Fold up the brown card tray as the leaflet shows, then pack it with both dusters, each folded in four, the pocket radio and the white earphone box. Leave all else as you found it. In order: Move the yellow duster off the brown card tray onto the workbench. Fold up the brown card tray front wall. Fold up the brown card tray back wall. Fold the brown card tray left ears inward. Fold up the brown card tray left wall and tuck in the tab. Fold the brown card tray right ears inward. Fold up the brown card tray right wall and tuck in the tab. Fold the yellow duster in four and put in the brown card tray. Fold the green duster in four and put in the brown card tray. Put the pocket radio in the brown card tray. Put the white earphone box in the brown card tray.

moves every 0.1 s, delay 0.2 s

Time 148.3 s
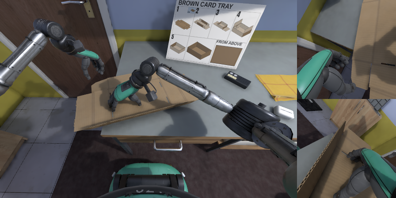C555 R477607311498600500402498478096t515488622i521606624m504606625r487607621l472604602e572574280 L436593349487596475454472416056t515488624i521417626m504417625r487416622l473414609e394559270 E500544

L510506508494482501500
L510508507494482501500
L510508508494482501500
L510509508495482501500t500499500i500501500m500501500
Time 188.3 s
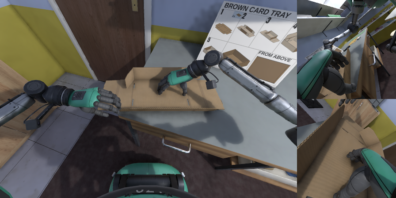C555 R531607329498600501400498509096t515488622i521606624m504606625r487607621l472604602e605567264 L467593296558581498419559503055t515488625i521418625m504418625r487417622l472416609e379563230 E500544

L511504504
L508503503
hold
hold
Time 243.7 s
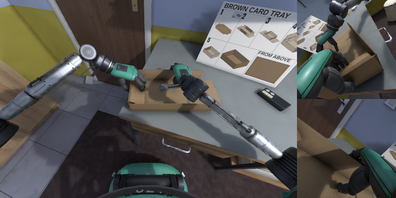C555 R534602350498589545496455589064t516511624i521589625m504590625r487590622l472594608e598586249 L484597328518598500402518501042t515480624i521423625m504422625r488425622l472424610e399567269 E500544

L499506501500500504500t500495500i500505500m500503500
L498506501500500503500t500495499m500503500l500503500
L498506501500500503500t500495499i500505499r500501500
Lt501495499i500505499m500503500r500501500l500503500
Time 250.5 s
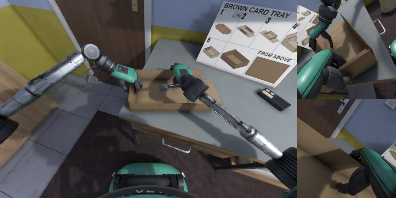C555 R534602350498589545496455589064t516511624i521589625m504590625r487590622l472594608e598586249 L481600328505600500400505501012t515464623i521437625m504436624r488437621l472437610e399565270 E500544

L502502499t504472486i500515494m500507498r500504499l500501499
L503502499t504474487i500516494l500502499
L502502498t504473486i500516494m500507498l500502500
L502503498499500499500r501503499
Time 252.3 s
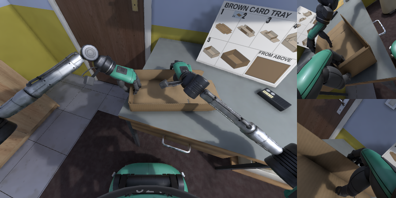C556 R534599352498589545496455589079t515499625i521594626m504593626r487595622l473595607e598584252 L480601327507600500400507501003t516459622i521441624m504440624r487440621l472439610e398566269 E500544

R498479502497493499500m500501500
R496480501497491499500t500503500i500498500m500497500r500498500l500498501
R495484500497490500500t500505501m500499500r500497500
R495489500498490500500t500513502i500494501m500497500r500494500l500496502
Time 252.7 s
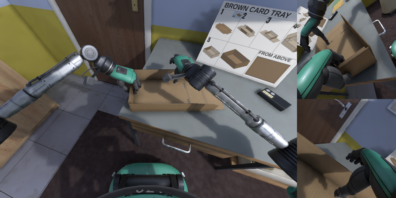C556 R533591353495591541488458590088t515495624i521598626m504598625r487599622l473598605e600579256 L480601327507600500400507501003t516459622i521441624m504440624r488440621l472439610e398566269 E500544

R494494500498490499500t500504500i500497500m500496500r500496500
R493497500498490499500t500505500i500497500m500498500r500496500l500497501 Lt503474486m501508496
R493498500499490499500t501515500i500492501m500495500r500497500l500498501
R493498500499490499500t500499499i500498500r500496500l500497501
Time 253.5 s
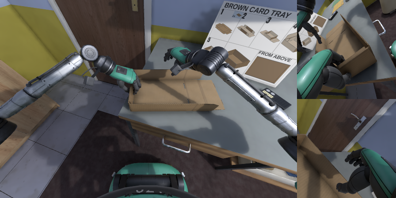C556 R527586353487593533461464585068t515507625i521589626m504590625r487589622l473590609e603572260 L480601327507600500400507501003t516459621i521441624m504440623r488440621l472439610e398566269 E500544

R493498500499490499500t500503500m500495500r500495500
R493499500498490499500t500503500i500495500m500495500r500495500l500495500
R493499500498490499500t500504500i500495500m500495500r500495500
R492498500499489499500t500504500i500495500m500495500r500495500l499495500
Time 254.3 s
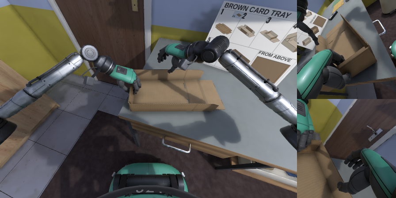C556 R521583352481595525437469571049t515514625i521578625m504577626r487577622l472579609e602568266 L480601327507600500400507501003t516459621i521441624m504440623r488440621l472439610e398566269 E500544

R492499500499490499500t500505500i500495500m500495500r500496500 Lt503475487
R492498500498490499500t500505500i500495500m500495500r500495500l500495500
R490499500498489499500t500505500i500495500m500495500r500496500
R486499500499488499500t500505500i500495500m500494500r500495500l500495500
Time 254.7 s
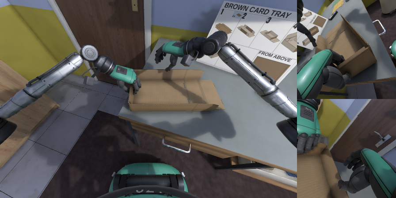C556 R518582352478596519427471562037t515519625i521572625m504571626r487571622l472573609e600566269 L480601327507600500400507501003t516459621i521441624m504440623r488440621l472439610e398566269 E500544

R482501500499486498500t500505500i500495500r500496500
R479502500500485498500t500505500i500495500m500495500r500495500l500495500
R476503501500484498500t500506500i500495500m500496500r500496500
R474503500499484498500t500506500i500494500m500495500r500495500l500495500
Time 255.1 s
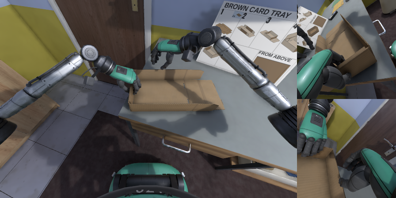C556 R511582352477597513416474548025t515525625i521566626m504565626r488566622l473567609e594566275 L480601327507600500400507501003t516459621i522441624m504441623r488440621l472439610e398566269 E500544

R473502500499484498500t500506500i500495500r500496500
R474502500500484499500t500506500i500494500m500495500r500495500l500496500
R474502500500484499500t500506500r500496500l500496500
R474503500500484498500t500507498i500496499m500497499r500494500l500494500
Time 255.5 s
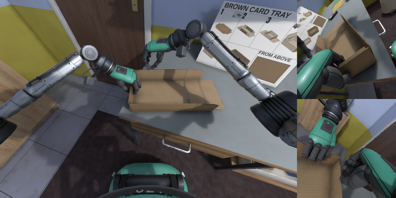C556 R501583352478597507407477528013t515532625i521560626m504560626r487560622l473562609e583564282 L480601327507600500400507501003t516459621i522441624m504441623r488440621l472439610e398566269 E500544

R476504500500486498500t502519493i500490496m500494497r500493500l500492500
R479504500500488499500t500504500i500495500m500495500r500496500l500497500 Lt502475488m500509496
R483505500500492499500i500498501r500496500l500496500
R488507500500496499500t500498502i500497500m500498501
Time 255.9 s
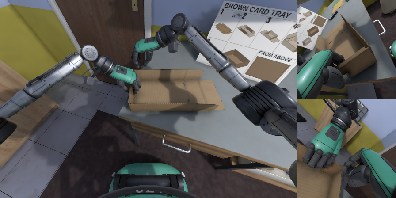C556 R490583351479598502403479507000t516543622i521553624m504554624r487553622l472555609e572561288 L480601327507600500400507501003t516459621i522441624m504441623r488440621l472439610e398566269 E500544

R493506500500498500500t500502500m500499500l500498500
R496505500t502517493i499490496m500495497
R498503500t504530485i498483493m501492496
Rt505532482i498481491m501491495
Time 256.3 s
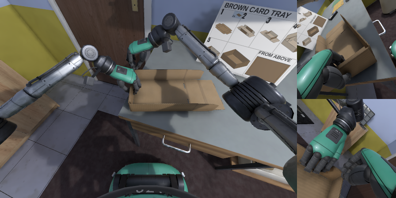C556 R486585351479598500402479500000t515541624i521552625m504551625r487551622l473553609e567561289 L480601327507600500400507501003t516459622i521441624m504441623r488440621l472439610e398566269 E500544

Rt504522489i498485493m501494497
Rt502511495i498490496m500497499
Rt501502498i499495498m499499500
R499502498t500496501i500498500m499501501
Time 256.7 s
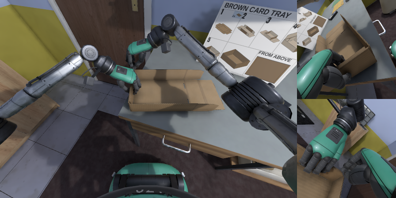C556 R486586351479598500402479500000t514547622i521552626m505550624r487550622l473553609e567561289 L480601327507600500400507501003t516459622i522441624m504441623r488440621l472439610e398566269 E500544

R499503494t500497500e505500499
R498504493
R499504494
R499505496 Lm501510495r501505498
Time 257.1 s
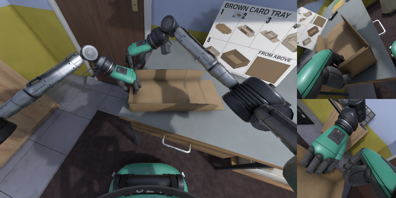C555 R485586349479598500402479500000t514542623i522552626m504551625r487550622l473553609e569562289 L480601327507600500400507501003t516459622i522441624m504441623r488440621l472439610e398566269 E500544

R500505499
R500505500
R500506500i500499499m500499499
R500506500t501502500
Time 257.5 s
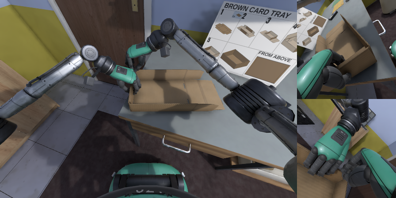C555 R485588348479598500402479500000t514542623i522551626m504551625r487550622l473553609e569563288 L480601327507600500400507501003t516459622i522441624m505441623r488441621l472439610e398566269 E500544

R500506500i500499499
R500507501r500496500l500496500
R500508501
hold
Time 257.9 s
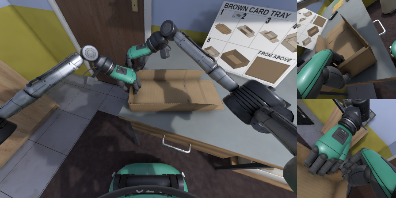C555 R485589349479598500402479500000t514542623i522551625m504550624r487550622l472552609e569563288 L480601327507600500400507501003t516459622i522441624m505441623r488440621l472439610e398566269 E500544

Rm500501501
Ri499498500
hold
hold
R500509500t501503500i499498499
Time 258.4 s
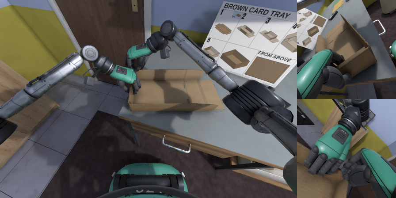C555 R485589349478598500402478500000t514542623i522551626m504550624r487547622l473549609e569563288 L480601327507600500400507501003t516459622i522441624m505441623r488440621l472439610e398566269 E500544

R500511500t501502499i500498499
R500512500m500501501
R500513501
R500514501
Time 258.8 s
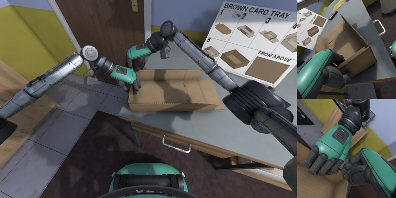C555 R484589349478598501402478500000t514542623i521551626m504549624r487547622l473549609e569563288 L480601327507600500400507501003t516459622i522441624m505441623r488441621l472439610e398566269 E500544

R500516500t501503500
hold
hold
R501516500499500498500
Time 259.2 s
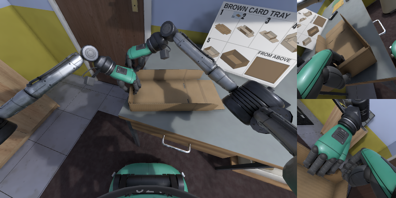C555 R484589349477597501403477500000t514541623i521551625m504548624r487547622l473549609e569564288 L480601328507600500400507501003t516459622i522441624m505441623r488441621l472439610e398566269 E500544

hold
Lt503478490i498513495m500509495r500504498
Lt502485494i498509497m500507496r500503499
Lt501489496i499506498m500506497
Lt501493498i500504499m500505498r500502499
Lt501494498m500503498
Rt501502499 Lt501495499i500503500m499503499
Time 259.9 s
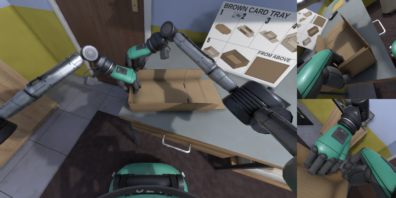C555 R484589349477597501403477501000t514542624i521551626m504549624r487547622l473549609e569564288 L480601327507600500400507501004t515460622i520441624m505441623r488441621l472439610e398566269 E500544

Li500502499m499502499r500501499
Ll500502500
L500503501i500503499m500503499
Lr500499500
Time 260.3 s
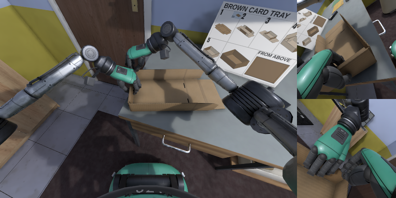C555 R484589349477597501403477501000t514541623i521551626m504549624r487547622l473549609e569564288 L480601327507600500400507501006t515461623i520440624m504441623r488441620l472440610e398566269 E500544

L500503501t500495499i500503500
Lt501492497i500504499
Lt502484494i500508498m500505499r500499501
Lt502482492i500509497m500505498
Lt502482493m501506498l500502499
Li500510497r500501500
hold
Lt502482493m500506498r500502500
hold
R501514501t501503500
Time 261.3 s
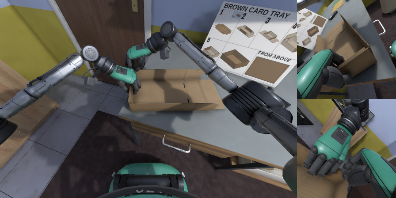C555 R484589349477597500403477501000t514541623i521551626m504549624r487547622l473549609e569564288 L480601327507600500400507501004t515460623i520441625m505441624r488440621l472441609e398566269 E500544

R501512501
R501509501 Lr500502499
R502504501t501503499
R503499501
R505495500500501499500
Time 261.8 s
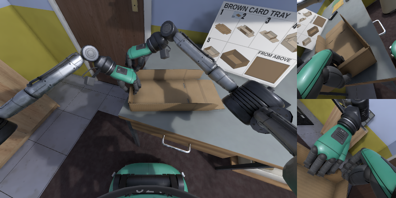C555 R484589349478598500402478501000t514542624i521551626m504549624r487547622l473549609e569563288 L480601327507600500400507501004t515460623i521441625m504441624r488441621l472441609e398566269 E500544

R510491499500502500500r500504500l500504500
R517490497500503500500
R525492495500505500500
R530494492500507500500
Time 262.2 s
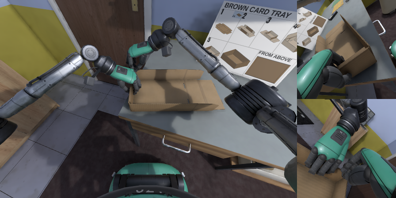C556 R488585348479598500402479503000t514542624i522552626m504551625r487548622l473550609e573563287 L480601327507600500400507501004t516460623i521441625m505441624r488441621l472441609e398566269 E500544

R531496489500509500500e535502485
R527497486499511500500
R520500481499513500500
R513501477500515501500
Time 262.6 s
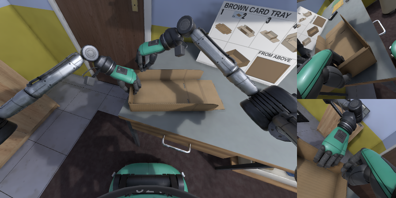C555 R499582345479598504403479513000t514542624i522552626m504551625r487550622l473553609e587564281 L480601327507600500400507501004t516460623i521441625m505441624r488441621l472441609e398566269 E500544

R507502473500516501500
R503503471499517501500
R501503470499518501500
R501503470500518501500
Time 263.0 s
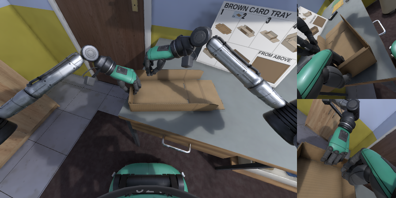C555 R504582335480598508409478534000t514542624i522552626m504551625r487550622l473553609e598566271 L480601327507600500400507501004t516460623i521441625m505441624r488441621l472441609e398566269 E500544

R500504470500518501500 Lt501481492m500507497r500501500l501501500
R499504470500518501500
R496504471500518501500
R493505473500518501500
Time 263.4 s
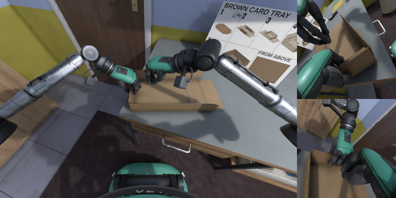C555 R505583323481597514421476557000t514542624i522552626m504551625r487550622l473553609e604568264 L480601327507600500400507501004t516460623i521441625m504441624r488441621l473441609e398566269 E500544

R489506475501518502500
R486506476502518502500
R484506477502518501500e475521505
R484506478502518501500
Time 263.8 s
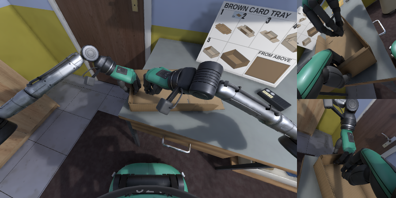C555 R501584312483596521439473575000t514542624i522552626m504551625r487550622l473553609e600575261 L480601327507600500400507501004t515460623i521441625m504441624r488441621l473441609e398566269 E500544

R484508480502518501500
R483510482503518502500
R483513487505517502500
R484516490506516501500 Ll499501500
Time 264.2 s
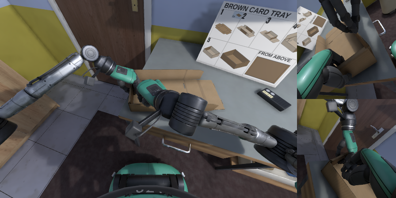C555 R495586303487595528461469587000t514542624i522552626m504551625r487550622l473553609e587584262 L480601327507600500400507501004t515460623i521441625m504441624r488441621l473441609e398566269 E500544

R485516493507514501500
R487515495506513501500
R490512497505509501500
R494508498503506501500
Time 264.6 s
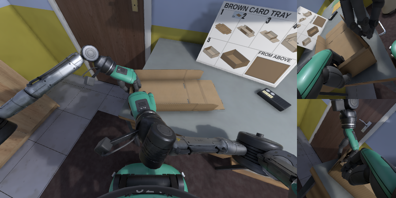C555 R489591299492592539481460590000t514542624i522552626m504551625r487550622l473553609e575591261 L480601327507600500400507501004t515460623i521441625m504441624r488441621l472441610e398566269 E500544

R497504499
hold
hold
hold
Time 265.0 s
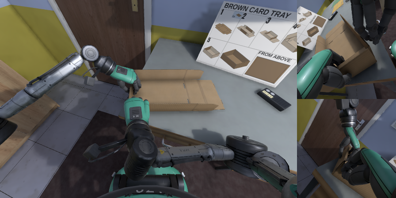C555 R486594298494590543488456589000t514542624i522552626m504551625r487550622l473553609e572592260 L480601327507600500400507501004t515460623i521441625m504441624r488441621l472441610e398566269 E500544

hold
R500502501
Re501498504
R500502502
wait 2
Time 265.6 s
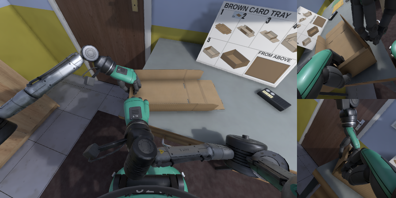C555 R486594299494590543488456589000t514542624i522552626m504550625r487550622l473553609e572592261 L480601327507600500400507501004t515460623i521441625m504441624r488441621l472441610e398566269 E500544

hold
R500502503
R500502505 Lt500481492l501502500
R500502507i499497499
R500502507
